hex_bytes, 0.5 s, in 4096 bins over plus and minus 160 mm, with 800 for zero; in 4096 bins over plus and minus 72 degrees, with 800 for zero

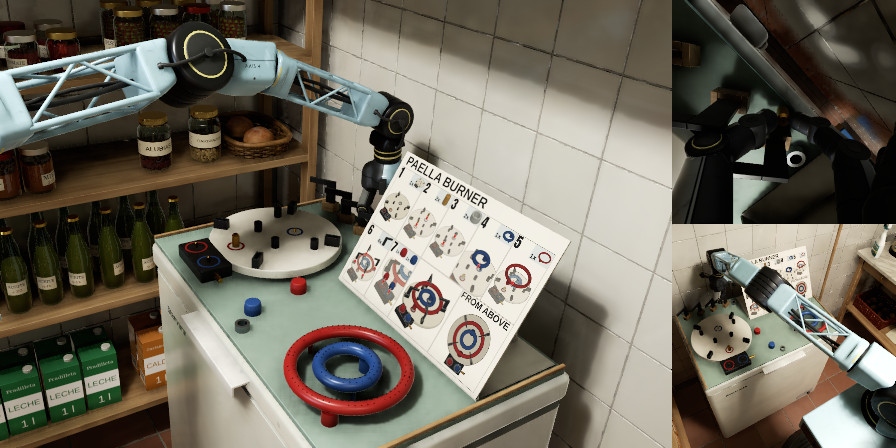R 156 721 1384, 9 99 9, 97 -6 -24, 11, tips 0 -19 176, 30 120 161, 0 15 178, -30 121 160. Base. Camera 1623, 2 46 89, 100 -5 0

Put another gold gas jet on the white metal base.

81080B738800800800FFF80081180180077885680080080080079E84B800800800
